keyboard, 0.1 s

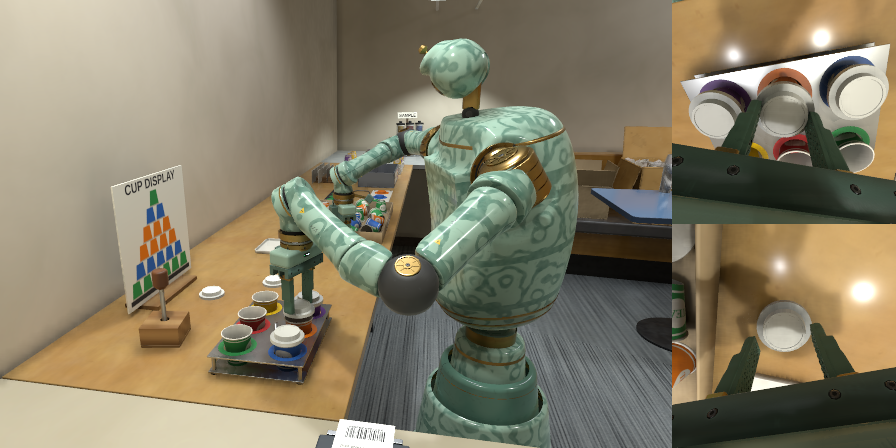R 22 480 1492, -1 100 0, 30 0 -95, 55. L -77 418 883, 0 100 0, -56 0 -83, 47. Base. Camera 518, 0 28 96, 100 1 0

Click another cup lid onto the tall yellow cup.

R> f5 L> f5 x4
